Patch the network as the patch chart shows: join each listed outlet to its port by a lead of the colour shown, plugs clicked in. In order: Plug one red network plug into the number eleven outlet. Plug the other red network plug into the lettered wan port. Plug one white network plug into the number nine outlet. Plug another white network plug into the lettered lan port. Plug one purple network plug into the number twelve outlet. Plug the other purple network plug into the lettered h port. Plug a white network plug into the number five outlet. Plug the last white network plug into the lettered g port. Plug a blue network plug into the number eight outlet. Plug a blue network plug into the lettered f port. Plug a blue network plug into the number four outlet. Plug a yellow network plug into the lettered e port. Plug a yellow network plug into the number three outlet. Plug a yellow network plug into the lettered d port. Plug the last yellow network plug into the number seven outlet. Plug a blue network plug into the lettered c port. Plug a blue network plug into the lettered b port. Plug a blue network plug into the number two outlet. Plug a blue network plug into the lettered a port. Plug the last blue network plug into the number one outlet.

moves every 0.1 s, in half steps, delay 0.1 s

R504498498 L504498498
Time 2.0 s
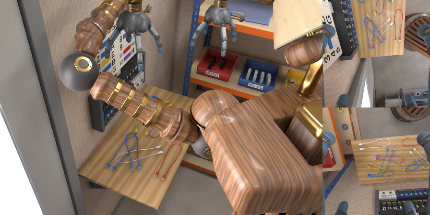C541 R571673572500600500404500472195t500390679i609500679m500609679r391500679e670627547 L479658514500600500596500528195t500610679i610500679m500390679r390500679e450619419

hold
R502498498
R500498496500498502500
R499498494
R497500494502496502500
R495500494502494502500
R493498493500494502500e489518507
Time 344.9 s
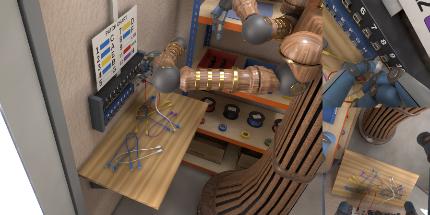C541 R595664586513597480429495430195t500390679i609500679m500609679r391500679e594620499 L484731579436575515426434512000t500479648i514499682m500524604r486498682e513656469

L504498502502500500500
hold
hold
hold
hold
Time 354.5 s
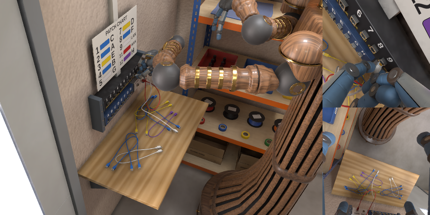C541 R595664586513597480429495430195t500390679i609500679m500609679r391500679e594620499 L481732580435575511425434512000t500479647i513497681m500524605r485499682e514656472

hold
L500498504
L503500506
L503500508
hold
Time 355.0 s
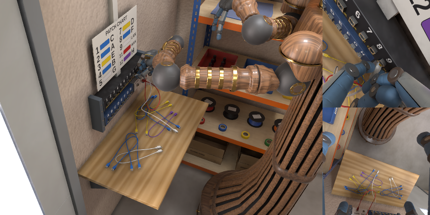C541 R595664586513597480429495430195t500390679i609500679m500609679r391500679e594620500 L481732581435576511425435513000t500479648i513496681m500524604r485498682e514656472

L501498506500504500500
L498498502500510500500
L496498498500518500500e498490474
L492500497500522500500
L490498495500524500500
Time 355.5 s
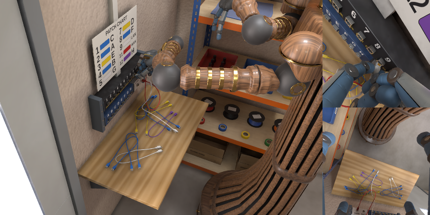C541 R595664586513597479429495430195t500390679i609500679m500609679r391500679e594621500 L480732581436576514426435517000t500479647i513495681m500524605r485498682e513655469

L488496497502524500500
L490502501502514500500
hold
hold
L496500504500500502500
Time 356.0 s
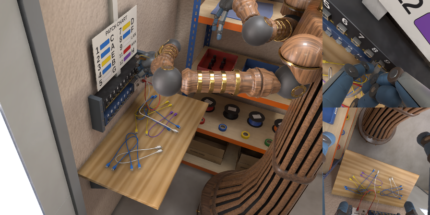C541 R595664586513597480429495430195t500390679i609500679m500609679r391500679e594621500 L479732580440576525430435529000t500479648i513494681m500524604r485495682e513653462

hold
hold
hold
hold
hold
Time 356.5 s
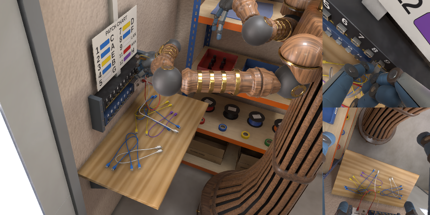C541 R595664586513597480429495430195t500390679i609500679m500609679r391500679e594621500 L479732580440576525430435529000t500479647i513493681m500524605r485495682e513653462

hold
L498500504
L500500502
L504500502
L508500499
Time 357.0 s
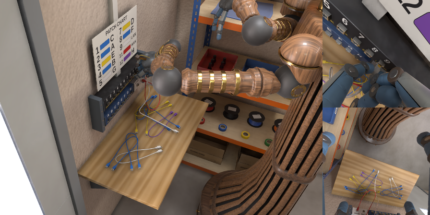C541 R595664586513597480429495430195t500390679i609500679m500609679r391500679e594621500 L479732580440576525430435529000t500479648i513494681m500524604r485496682e513653462

L508500501500494500500
L510498503500488500500
L510498505500480500500
L510498505500474500500
L509500507498476500500
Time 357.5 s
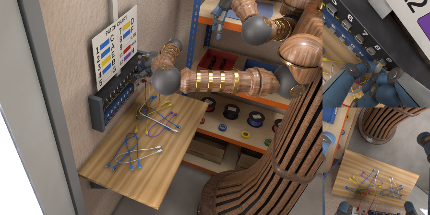C541 R594664586513597480429495430195t500390679i609500679m500609679r391500679e594621500 L480732580438576520428435523000t500479647i513498681m500524605r485499682e513655465

L507498505498482502500
L504498504500490502500
hold
hold
hold
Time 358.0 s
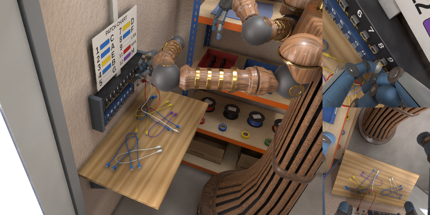C541 R595664586513597479429495430195t500390679i609500679m500609679r391500679e594621500 L481732580435576511425435512000t500479648i513498681m500524604r485499682e513656472

hold
hold
hold
L500496500
hold
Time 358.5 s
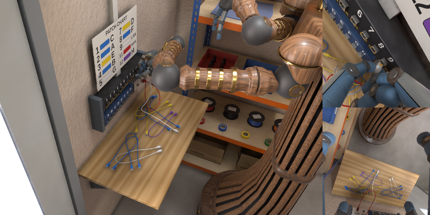C541 R595664586513597479429495430195t500390679i609500679m500609679r391500679e594621500 L481732580435576511426434512000t500479647i513498681m500524605r485499682e513656472

L500496502
hold
L502498504
L503498506
L505498508
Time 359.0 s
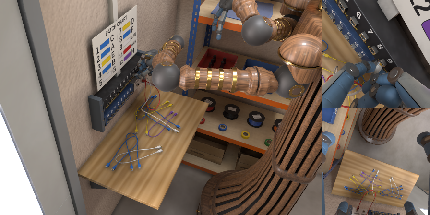C541 R595664586513597480429495430195t500390679i609500679m500609679r391500679e594621500 L481732580435576511425434512000t500479648i513497681m500524604r485499682e513656472

L505498508500502500500
L502498504500506500500
L500498500500510500500
L498498496500516500500
L493498495500522500500
